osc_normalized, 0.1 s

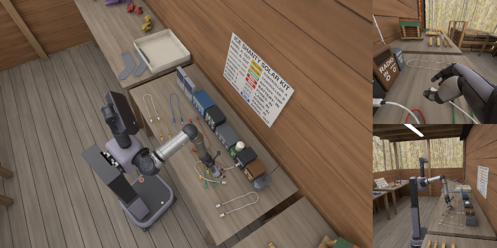R 434 -435 892, 55 -43 -71, -62 -78 -1, 14, tips 12 20 104, 13 58 105, 6 37 62, -9 34 55. Base. Camera -97 -586 2340, 37 36 -86, 70 -71 1

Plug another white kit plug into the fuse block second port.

[-0.017, -0.033, -0.049, 0.003, 0.003, -0.040, 0.64, 0.000, 0.000, 0.000, 0.000, 0.000, 0.000, 0.000, 0.000, 0.000, 0.000, 0.000, 0.000, 0.000, 0.000, 0.000]
